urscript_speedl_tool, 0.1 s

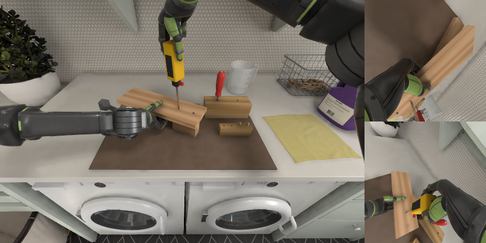R -31 142 448, 1 100 1, -42 -1 91, 34, tips 1 20 123, 24 66 125, 7 72 125, -11 43 56, -22 42 50. L -88 345 478, 41 -2 91, 19 -98 -10, 12, tips 14 -32 125, 16 -59 125, 4 -58 124, -13 -55 120, -27 -56 109. Base. Head 0 41. Camera 437, 0 66 75, 100 0 0

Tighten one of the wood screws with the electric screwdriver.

speedl(in_tool([0.000, 0.000, 0.000, 0.00, 0.00, 0.00]), a=5) # right
rq_move(205) # right
set_thumb([0.000, 0.000, 0.000]) # right
set_index([0.000, 0.000, 0.000]) # right
set_middle([0.000, 0.000, 0.000]) # right
set_ring([0.000, 0.000, 0.000]) # right
set_little([0.000, 0.000, 0.000]) # right
speedl(in_tool([0.000, 0.000, 0.000, 0.00, 0.00, 0.00]), a=5) # left
rq_move(255) # left
set_thumb([0.000, 0.000, 0.000]) # left
set_index([0.000, 0.000, 0.000]) # left
set_middle([0.000, 0.000, 0.000]) # left
set_ring([0.000, 0.000, 0.000]) # left
set_little([0.000, 0.000, 0.000]) # left
set_base([0.000, 0.000, 0.00])
set_head([0.00, 0.00])
